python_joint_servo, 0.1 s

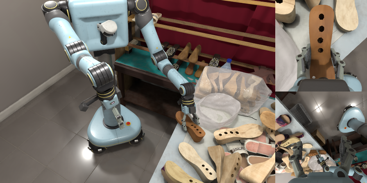R joints 73 -15 37 3 -109 -90, 645 -48 311, -3 13 -99, -96 -26 0, 104. L joints 23 16 71 17 -63 -5, 603 380 28, 49 2 -87, 2 -100 0, 57. Torso joints 487. Camera 1144 -100 895, -71 21 -67, 29 96 0
right.servo_j([1.274, -0.268, 0.644, 0.055, -1.901, -1.565])
right.gripper.move(0.104)
left.servo_j([0.396, 0.286, 1.231, 0.300, -1.103, -0.079])
left.gripper.move(0.057)
torso.move(0.487)

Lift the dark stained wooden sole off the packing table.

left.servo_j([0.382, 0.302, 1.393, 0.292, -1.245, -0.027])
left.gripper.move(0.032)
